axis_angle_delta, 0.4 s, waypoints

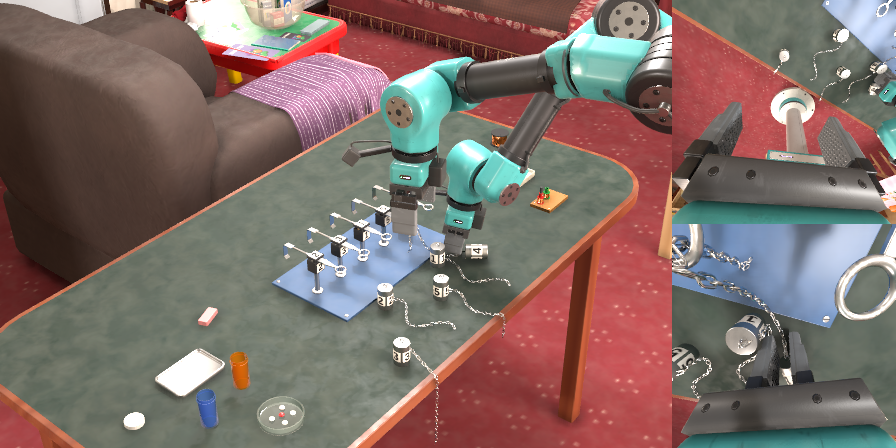R 693 -108 33, 16 1 -99, 9 -100 0, 16. L 676 236 323, 0 0 -100, 0 -100 0, 94. Camera 305 1493 1140, 32 -78 -54, -94 -35 -4

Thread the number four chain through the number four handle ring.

right position: 0.0 0.0 -1.3; rotation: -0.72 0.41 -0.56 0.2
left position: 0.0 0.0 0.0
